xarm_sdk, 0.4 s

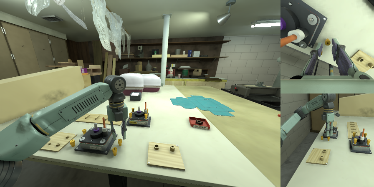R 628 -81 64, 0 0 -100, 0 -100 0, 29. Base. Camera 242 -35 377, 89 -36 -28, -37 -93 0
arm.set_servo_cartesian([627.8, -80.6, 63.7, 179.9, -0.1, 0.0])
arm.set_gripper_position(206)
base.move(0.0, 0.0, 0.0)

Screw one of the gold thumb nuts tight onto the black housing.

arm.set_servo_cartesian([628.7, -81.6, 41.0, 179.8, 0.0, 0.0])
base.move(-0.1, -0.1, 0.0)
